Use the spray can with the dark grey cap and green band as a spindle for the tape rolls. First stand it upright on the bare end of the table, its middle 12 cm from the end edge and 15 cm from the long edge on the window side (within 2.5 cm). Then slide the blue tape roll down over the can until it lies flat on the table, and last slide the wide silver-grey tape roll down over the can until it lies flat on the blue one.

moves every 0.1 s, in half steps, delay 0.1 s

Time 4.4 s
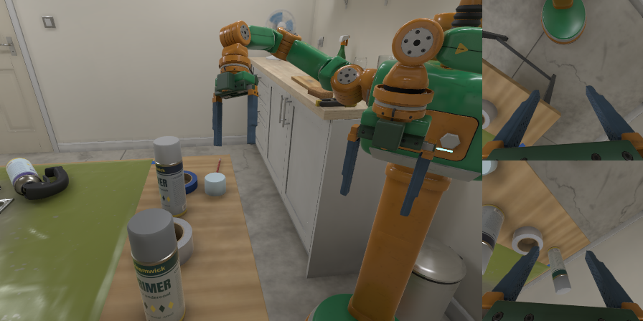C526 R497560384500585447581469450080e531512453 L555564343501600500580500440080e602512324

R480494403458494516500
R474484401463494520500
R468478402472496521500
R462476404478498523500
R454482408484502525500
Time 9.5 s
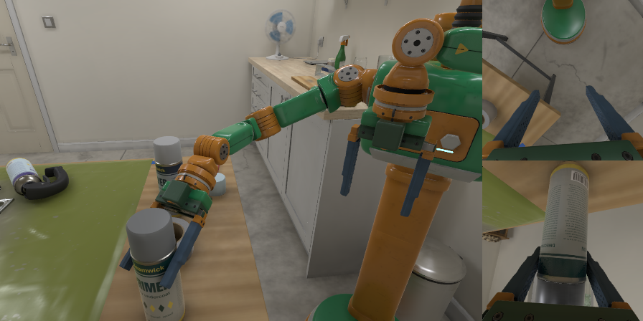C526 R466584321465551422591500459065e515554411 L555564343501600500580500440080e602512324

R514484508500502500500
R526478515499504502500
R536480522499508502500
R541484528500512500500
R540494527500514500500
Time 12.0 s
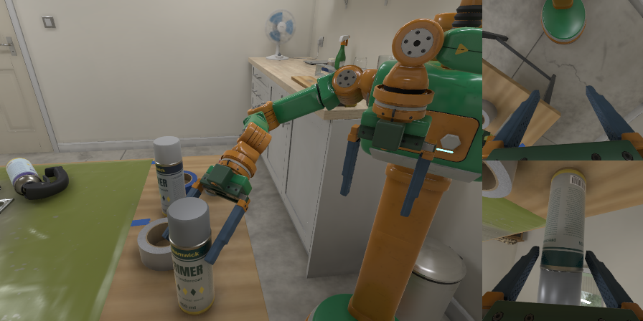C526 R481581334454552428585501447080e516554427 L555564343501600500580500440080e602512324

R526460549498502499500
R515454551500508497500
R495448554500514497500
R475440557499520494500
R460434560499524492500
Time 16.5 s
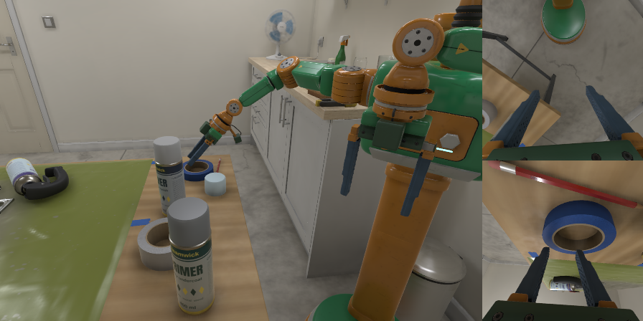C526 R457607459436576490515500401045e538533463 L555564343501600500580500440080e602512324

R506528499501498496500
hold
hold
L491500506
R503528500
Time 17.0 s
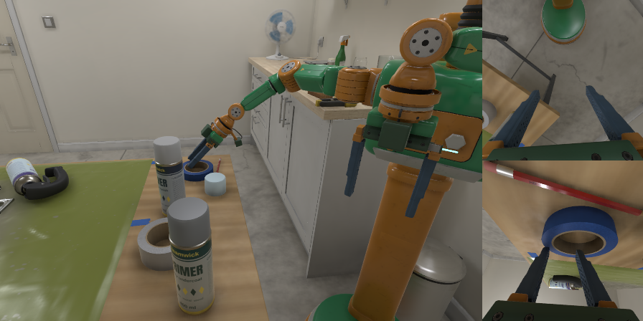C526 R457608459434574491516503401045e538535463 L557564342500600501580500440080e601512324

hold
R503526500
R503520500
R503508500
R503488500
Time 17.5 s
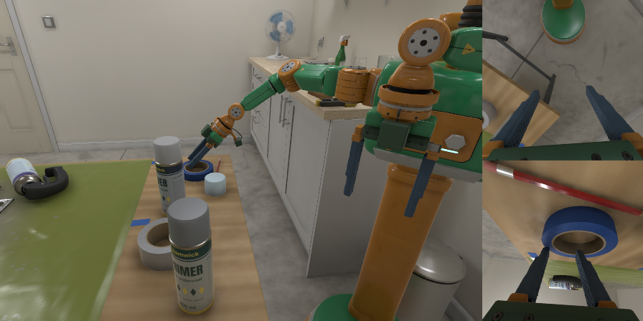C526 R457608459434575491516503401045e538535462 L556564343500600501580500440080e601512324

R503468500
R508452503
R514452511
R517472520
R517498528
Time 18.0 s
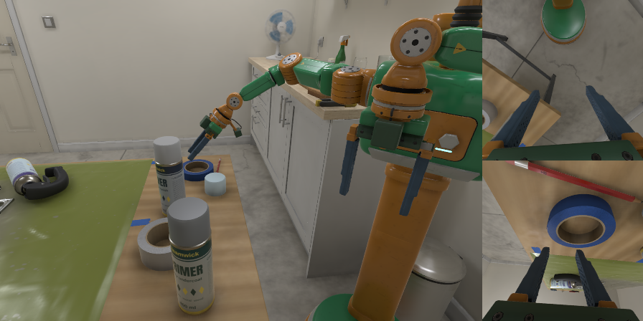C526 R458600461437577490516500401045e541529464 L555564343501600500580500440080e602512324

R514526525
R511542518
R507544508
R504538501
R504528498
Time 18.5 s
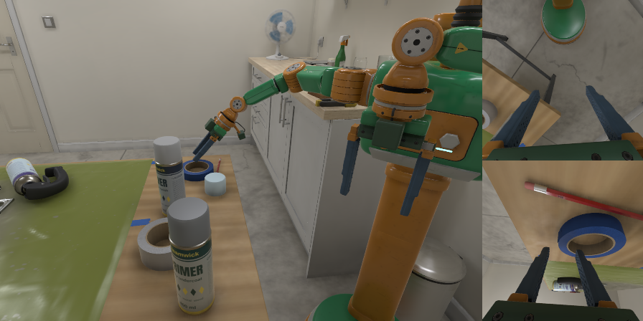C526 R461607466436576489516500401045e544537465 L555564343501600500580500440080e602512324

R503516500
R503506502
hold
hold
hold
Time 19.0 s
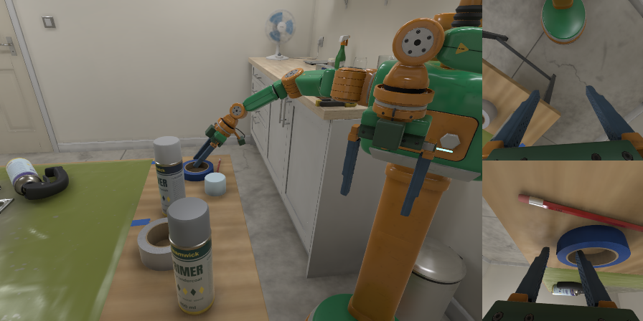C526 R461611466437577490516500401045e543540464 L555564343501600500580500440080e602512324

R502498497500502500460 L496492492498504503465
R503498500500500500460 L489482482494508508500
R503488500500500500460 L478468469489512514500
R504472498500498500500 L468456456485518521500
R508448493500494500500 L460442443480524527500
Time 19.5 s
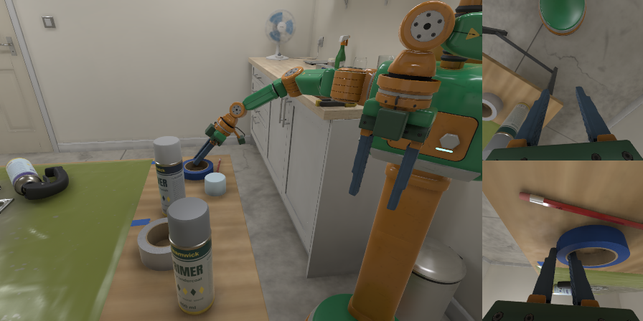C526 R461610466437577490516500401019e543539465 L551559338493600495575502434045e603510324

R511424488500492500500 L453434433475528531500
R513408480500488500500e521448508 L450430430473528533500e504488501
R517402470499482502500e525452506 L447430433475528531500e510482503
R520400460499480502500 L451436441474526528500
R523404449499480502500 L460444453478520523500
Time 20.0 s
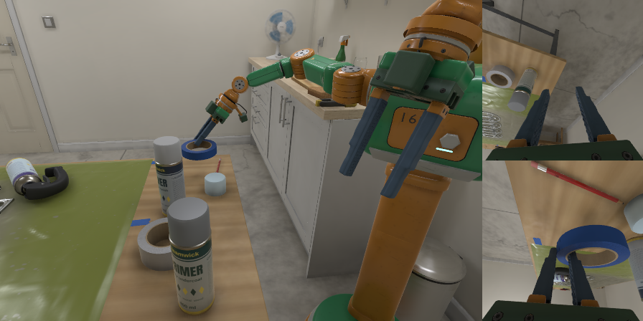C526 R464588461439578483527500404019e548526467 L537541321464591480555504416045e606505324

R525414439497478500500 L474458468484514518500
R528420429498478499500 L485472479489508512500
R531428421500478500500 L493484490
R536436415497476500500 L500494497498502503500
R535444409497476500500
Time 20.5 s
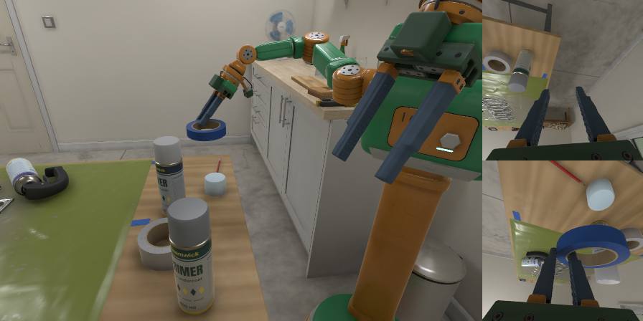C526 R471566443444578473545501410019e555515466 L532532314452584475546500411045e607504325

R536450405497476500500
R538458401497476500500e493506500
R540464400496476499500e481526506
R538468399497478500500e470522503
R538472399497478500500
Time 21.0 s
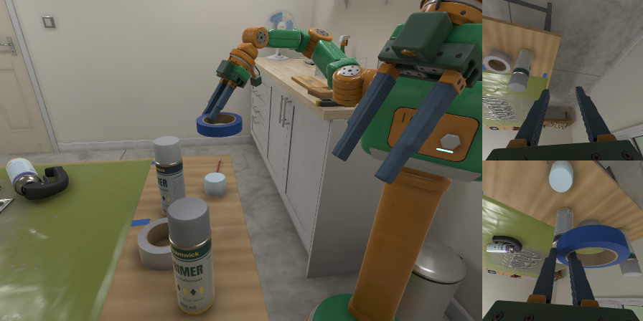C526 R480555417451579462562501422019e555513465 L532532314451584475546500411045e607504324

R539476394497476500500
R540480393497474500500 L503500500
R540484393496474499500
R539486394496476499500
R540488393497476500500
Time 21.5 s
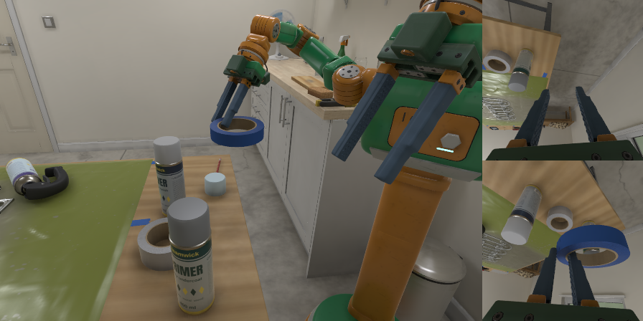C526 R490550390460579453577501436019e544511461 L531532314452584475546500411045e607504324

R541488394497476500500
R540490395496476499500e436498445
R539492397494476501500e451482439 L504500501
R537492396494474501500e468462432
R540492395496474499500
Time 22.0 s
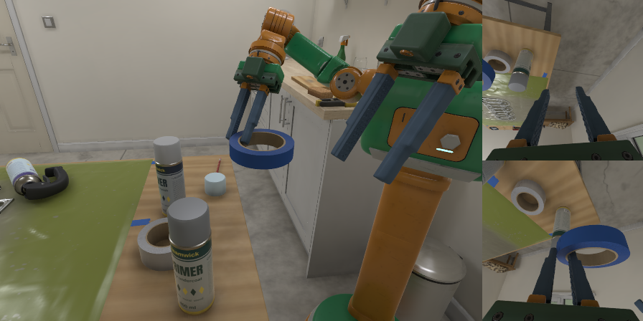C526 R500548362470579446589502454019e528507447 L531533314452584475546500411045e607504325

R541492394494474498500
R543492392493472500500
R541492398494472501500
R539492407494474501500
R532492427494480501500e487506440
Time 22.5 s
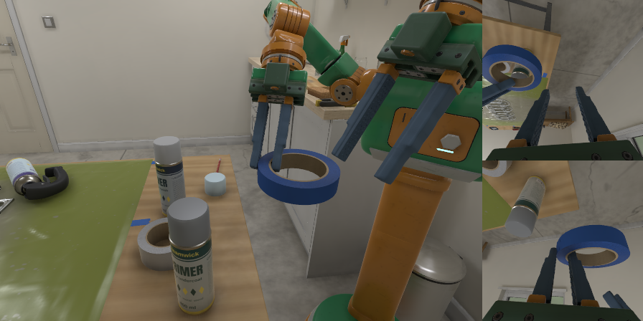C526 R510547335484578440597501476019e525495424 L532533314452584475546500411045e607504325

R523494452496488499500e484516461
R511494478496494499500e489512482
Re495506494
hold
R504498501
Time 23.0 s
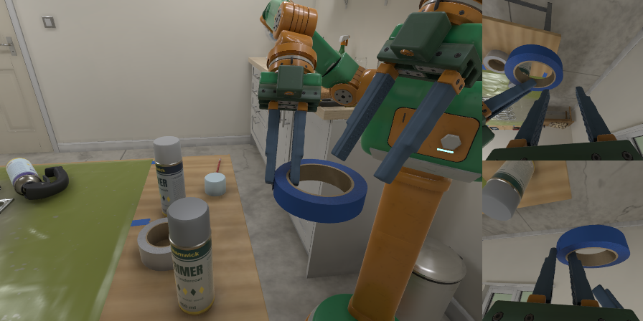C526 R514547326490577437599500484019e522497415 L531533314451584475546500411045e607504325

hold
hold
L504500501
L506500502
hold
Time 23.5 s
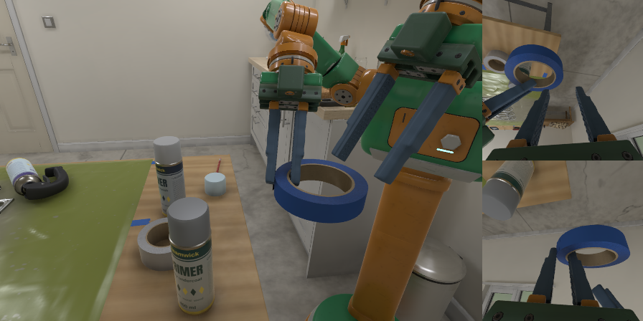C526 R514546326490577437599500484019e523497415 L532533314451584475546500411045e607504325

hold
hold
L500508500500504500500
L496516502500508500500
L495528504500512500500
L493538502502514501500
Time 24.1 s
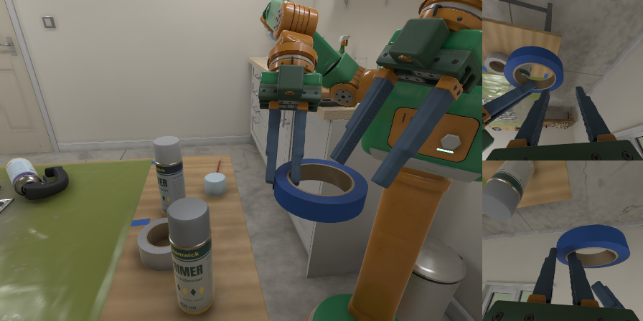C526 R514546326490577437599500484019e523497415 L531534314451584476543500410045e607505324

L496542502500512500500
L500540503500506500500
L503528502
L504516501
hold
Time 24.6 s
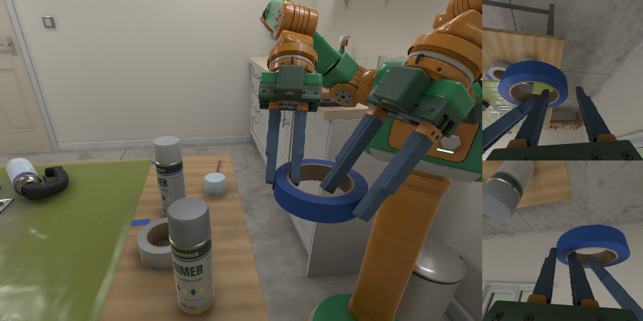C526 R514546325490577437599500484019e523497415 L529544315449584480536500407045e608510319

L503502502
hold
hold
L503500500500500500460
L503500500500500500460
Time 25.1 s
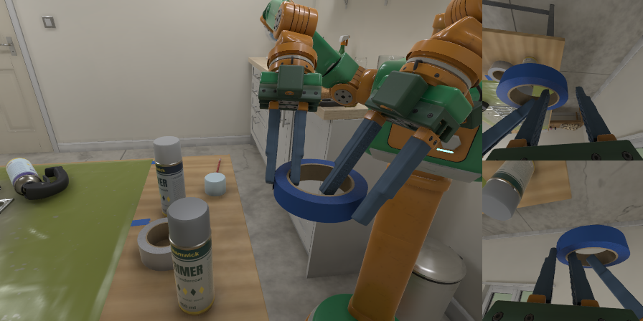C526 R514546326490577437599500484019e523497415 L529545315449584481536500407044e608511319

L504500501500500500466
hold
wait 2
R502500501500500500526
hold
hold
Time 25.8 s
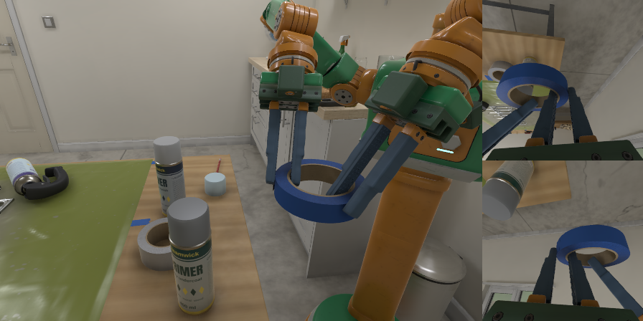C526 R514546325490577437599500484021e523497415 L529545315449584481536500407019e608511319

hold
R504492501
R504478501
R505466506499498502500
R508454516496496499500
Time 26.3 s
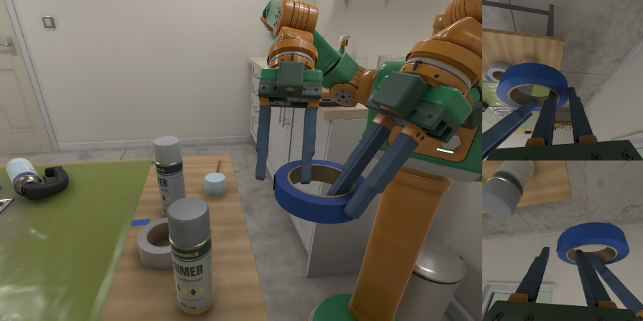C526 R514544326490577437599500484045e523496415 L529545315449584480536500407019e608511319

R510458530488490496500
R514474545481484496500
R514492558475482497500
R515506561471482496500
R512516554468482499500
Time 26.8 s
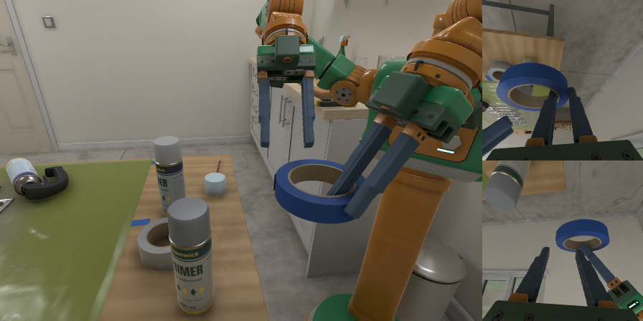C526 R516536335499567426600496495045e520504430 L529545315449584481536500407019e608511319

R511526546467484501500
R511536536467486501500
R511542523466490502500
R512546511466494502500
R514546501464496501500e551600518
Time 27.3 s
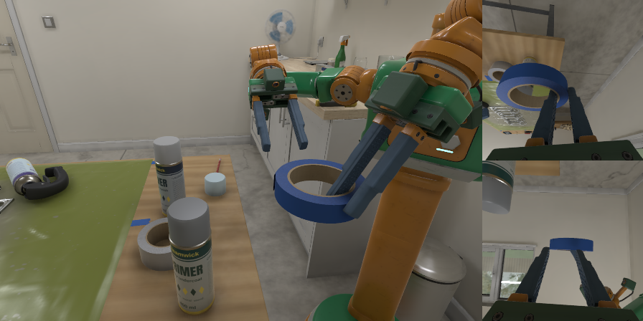C526 R518544346511540409599496510045e520541446 L529545315449584481536500407019e608511319

R518546493466498499500e556584509
R520544487467500501500
R522538474472502501500
R520530463479502502500
R518520449487502500500
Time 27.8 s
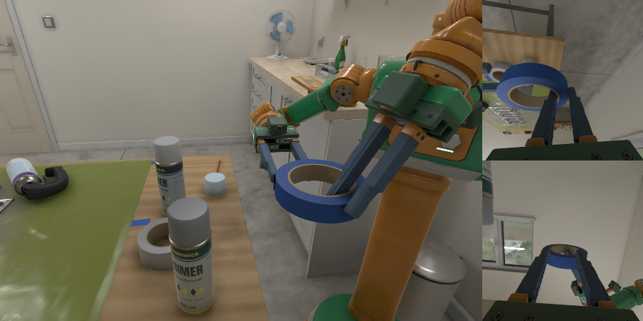C526 R523555342512508401599500512045e535565447 L529545315449584480536500407019e608511319

R514508438
R509502434500500500500
R508500436
R508498446
R505498464
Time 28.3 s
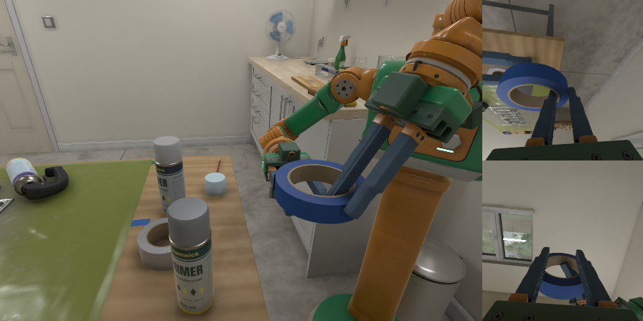C526 R526558326511501401599500511045e531570433 L529545315449584480536500407019e608511319

R502498481
R500500493
hold
hold
hold
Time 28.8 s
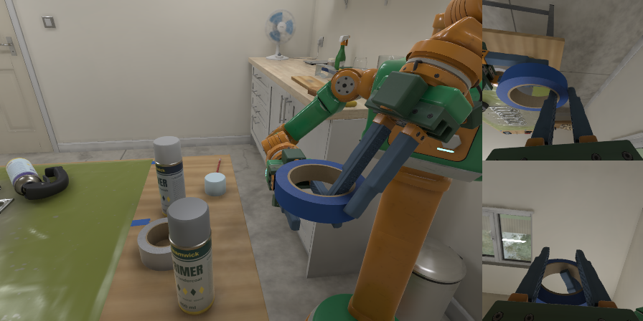C526 R527558320511502401599500511045e530572428 L529545315449584480536500407019e608511319

hold
R503496500500500500535
R504492498
R507486498
R507482498
R505480496
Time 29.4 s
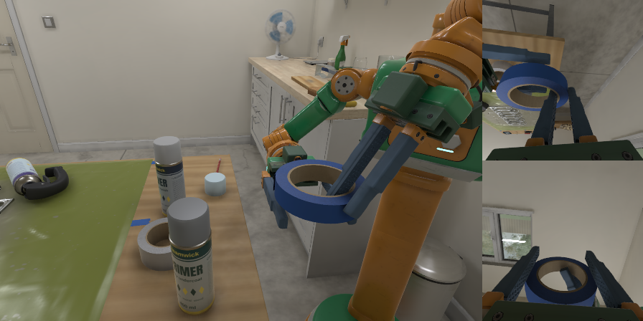C526 R527556320511502401599500511080e529572427 L529545315449584480536500407019e608511319

R504480498
R506482499
R504490501
hold
R503496500
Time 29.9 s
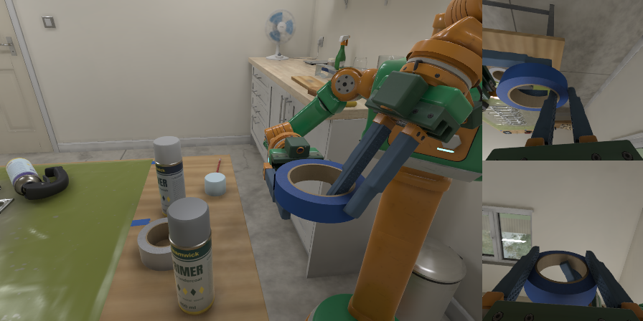C526 R527552319511502401599500511080e529572425 L529545315449584481536500407019e608511319

hold
hold
L503500502500500500540
L503500502500500500540
L504500501498500499540
L503500500498500499531
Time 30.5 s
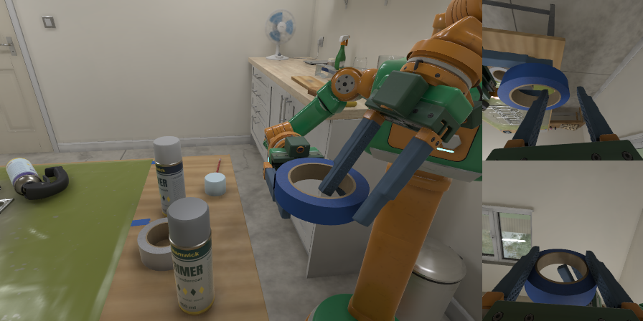C526 R527552319511502401599500511080e529572425 L529545315449584481536501407058e608511319

R503500502
hold
L504498501
L504486501
L506472502
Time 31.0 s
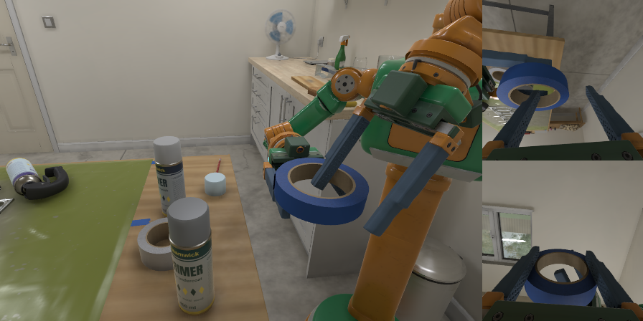C526 R527552319511502401599500511080e529572425 L529545315450584480536500407080e608510319

L514458505
L526448509
R496498502500504500500 L544454518e528472499
R488500503500506500500 L561464525502500501500e547476487
R476500505500510500500 L571474528
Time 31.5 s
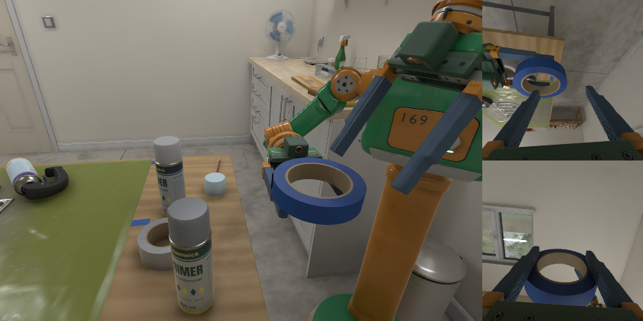C526 R526552319510502400600500510080e529572425 L536534318449584480536500407080e611505321

R464500505502514501500 L571482528
R450500507502518501500 L555488523
R440502510500522500500 L538494516
R435502514500526500500 L518498509
R432500517500528500500 L508500503
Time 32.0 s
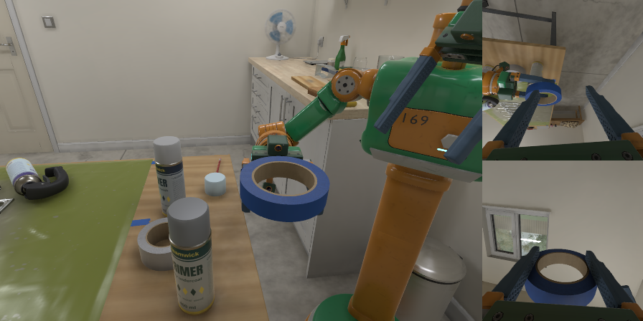C526 R513552321494502400600500494080e529572426 L550530323449584480536500407080e622502317

R434500518500528500500
R436502520500530500500
R436504522500530500500
R437506521500530500500
R437508521499530502500e526522472
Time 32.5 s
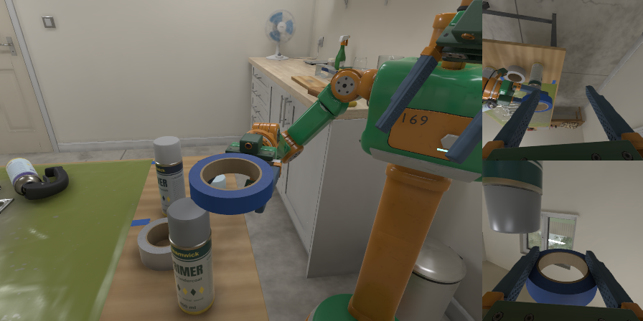C526 R495553326469502405595500469080e533575424 L550530323449584481536500407080e623502317

R442512521499528502500
R448512519500524500500
R459510515500520500500
R473508510500516500500
R482506507500510500500
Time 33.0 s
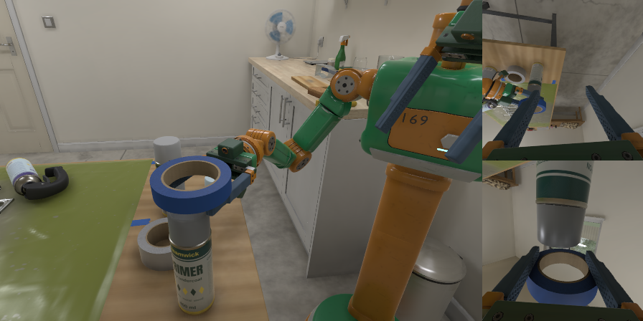C526 R481556330449502414586500449080e537579418 L550530323450584481536500407080e623502317

hold
R500500503
hold
hold
R503504500
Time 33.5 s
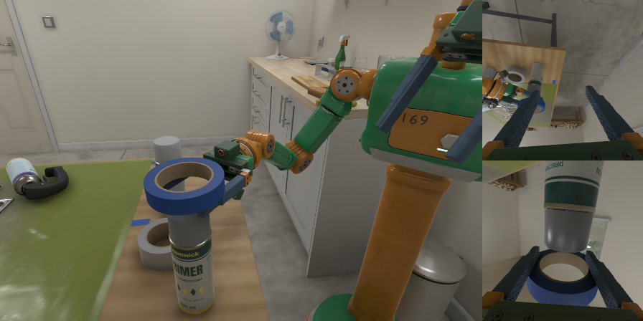C526 R479557331447502415585500447080e538580417 L550530324449584481536500407080e623502317

R503510500
R503518500
R503524502
R503530502
R503532502
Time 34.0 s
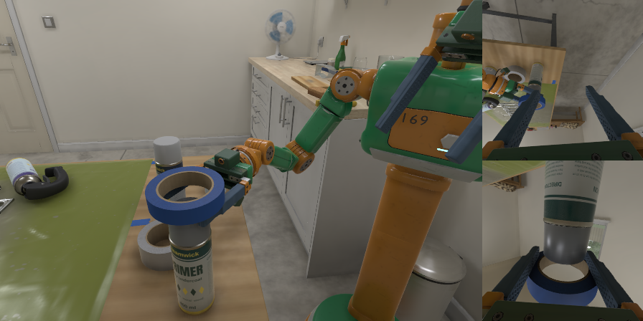C526 R479562331447502415585500447080e539580419 L550530323450584481536500407080e623502317

R503534500
R503536500501500498500
R503546502505500496500
R503556502509500494500
R503566502514500491500
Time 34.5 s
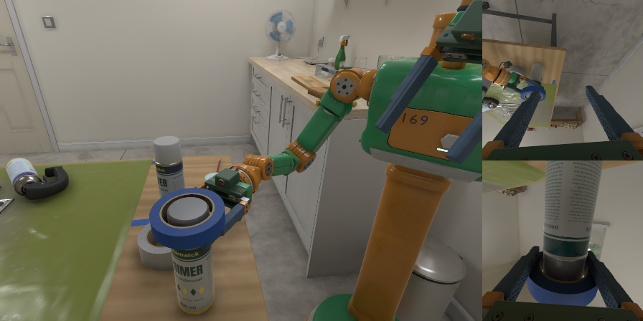C526 R479573331447504415585500447080e541581421 L550530323449584481536500407080e623502317

R505574504518500489500
R508578506524500485500
R510576510528500483500
R510572513529500481500
R514566515529500481500
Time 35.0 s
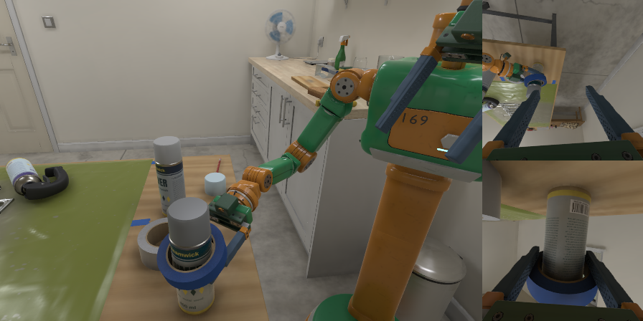C526 R480594332449528419585500447080e542581422 L550530323449584481536500407080e623502317

R515562516528502483500
R516556519525502483500
R517546520521500485500
R519534522516498489500
R519522524510500493500
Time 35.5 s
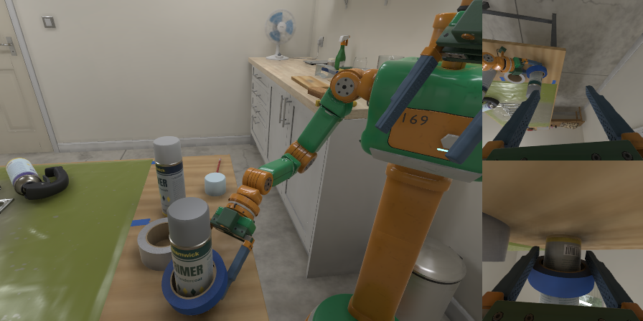C526 R483609337454552428584500446080e542581421 L550530323449584481536500407080e623502317

R520512527505500496500
R520504527
R520498527
R522494531
R522494531502500501500
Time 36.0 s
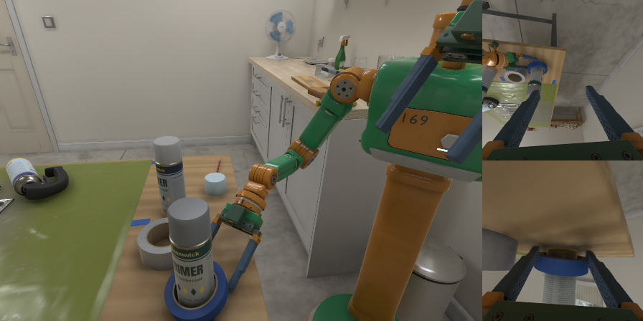C526 R488611345456556430585500447080e545581427 L550530324449584481536500407080e623502317

R518494526
R514494518
R507496510
hold
hold
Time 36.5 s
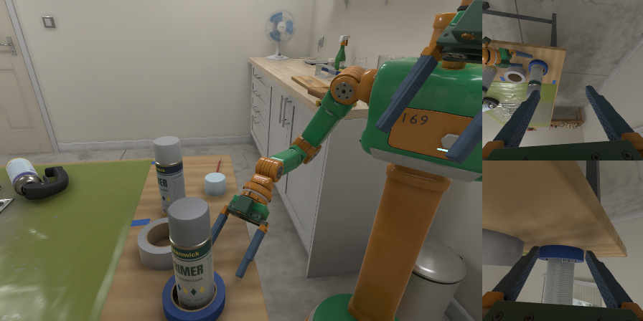C526 R491610350456556430585500447080e548581433 L550530324449584481536500407080e623502317

hold
hold
hold
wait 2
R499490504502500497465
R497476508506498495500
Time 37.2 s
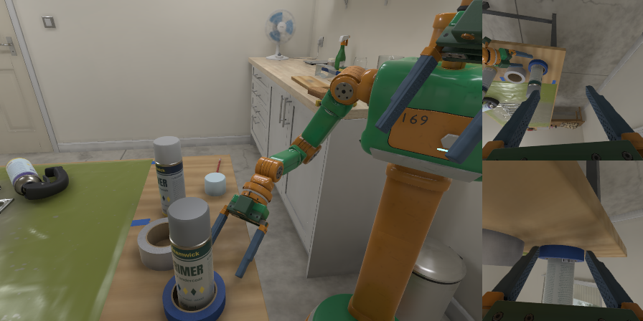C526 R491610350456557430585500447080e548581433 L550530323449584481536500407080e623502317

R488462513512494494500e460484497
R476452519517492490500
R459448522518490489500
R444452525516490492500
R438464526509492494500
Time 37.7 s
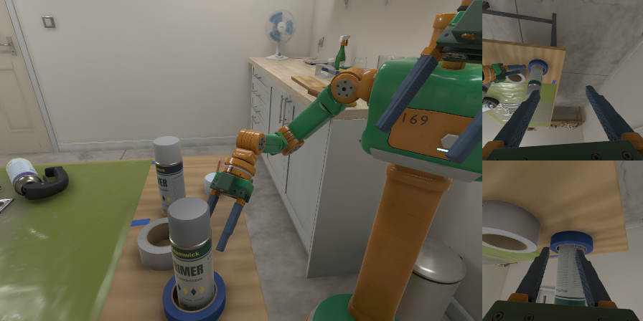C526 R484599355465569436588500452045e535574433 L550530323449584481536500407080e623502317

R439476525504492498500
R454488518
R472494511499498502500
R488498506 L504500501
hold
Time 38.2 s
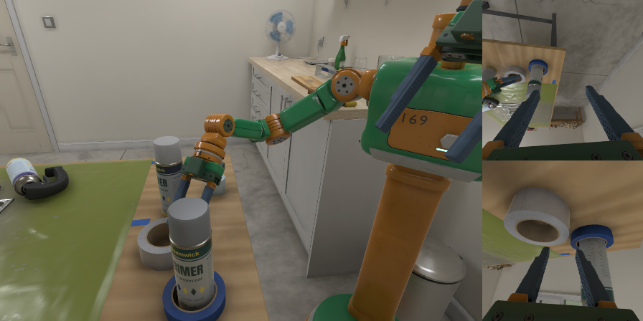C526 R471594359470571436590499457045e525565431 L550530324449584481536500407080e623502317

R502500501
hold
R503502500
R502508497
R501518496
R502530494
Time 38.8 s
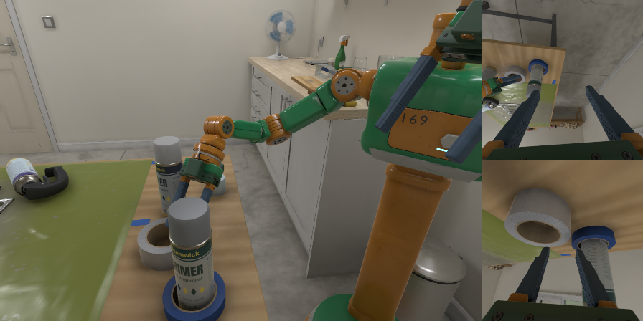C526 R470596359470571437590500457045e525566431 L550530324449584481536500407080e623502317

R503540492
R502542494
R501538498
R502526501
R503514502
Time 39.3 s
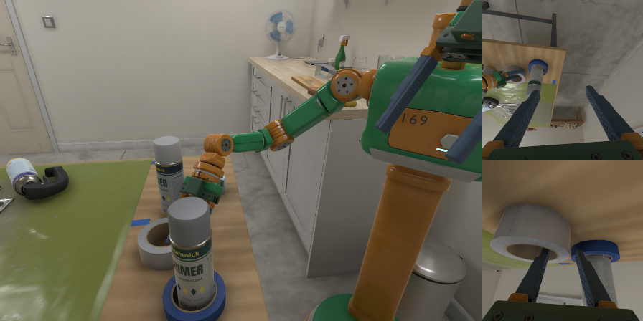C526 R470606358470571436590500457045e527569429 L550530324449584481536500407080e623502317

R503506502
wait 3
R503498500
hold
R503498500
hold
R503498500
hold
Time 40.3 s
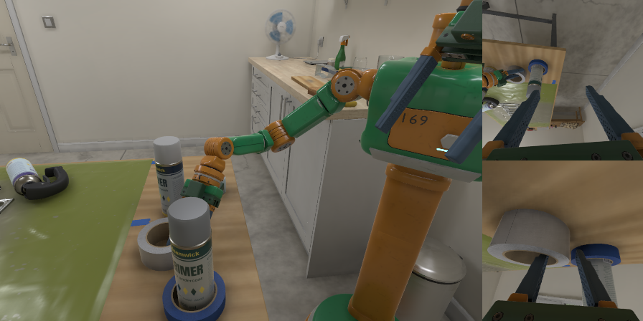C526 R470608358470571437590500457045e527570429 L550530324449584481536500407080e623502317

hold
R503498500500500500460 L492498494499502502465
R503496500500500500460 L477498488498506503500
R503488502502500501468 L460500480497512508500
R503474502 L445498474496518512500
R508450503 L436498472495528516500
